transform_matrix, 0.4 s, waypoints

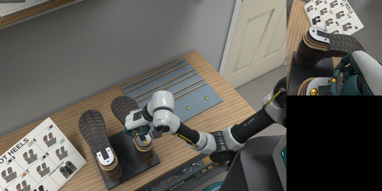R 521 -212 1044, 0 0 -100, 100 -7 0, 3, tips 17 34 106, 19 58 108, 6 45 62, -10 43 56, -22 42 51. Base. Camera 441 268 1956, 4 -59 -81, -100 3 -7
matrix: 0.075 0.997 -0.002 0.521 0.997 -0.075 0.003 -0.212 0.002 -0.003 -1.000 1.044; gripper: 0.003; thumb: 0.017 0.034 0.106; index: 0.019 0.058 0.108; middle: 0.006 0.045 0.062; ring: -0.010 0.043 0.056; little: -0.022 0.042 0.051
base: 0.000 0.000 0.000

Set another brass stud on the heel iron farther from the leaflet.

matrix: 0.086 0.996 -0.005 0.525 0.996 -0.086 0.006 -0.210 0.005 -0.005 -1.000 1.030; gripper: 0.000; thumb: 0.017 0.038 0.104; index: 0.020 0.050 0.103; ring: -0.011 0.042 0.056
